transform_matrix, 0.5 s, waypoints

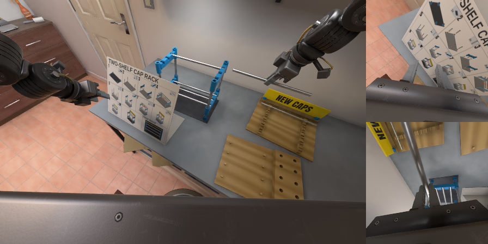R 581 -341 291, 34 9 -94, -83 51 -25, 10. L 515 356 243, 57 -6 -82, 17 -97 19, 44. Base. Head 1 54. Camera 142 1 614, 57 1 -82, 2 -100 0
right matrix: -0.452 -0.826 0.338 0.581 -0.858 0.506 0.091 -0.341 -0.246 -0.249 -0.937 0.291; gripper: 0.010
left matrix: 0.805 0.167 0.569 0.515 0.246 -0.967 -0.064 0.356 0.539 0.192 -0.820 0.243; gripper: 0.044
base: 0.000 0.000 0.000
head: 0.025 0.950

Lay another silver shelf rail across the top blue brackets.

right matrix: -0.392 -0.835 0.386 0.637 -0.888 0.453 0.078 -0.156 -0.240 -0.312 -0.919 0.367; gripper: 0.000
left matrix: 0.805 0.167 0.569 0.515 0.246 -0.967 -0.065 0.356 0.539 0.193 -0.820 0.243
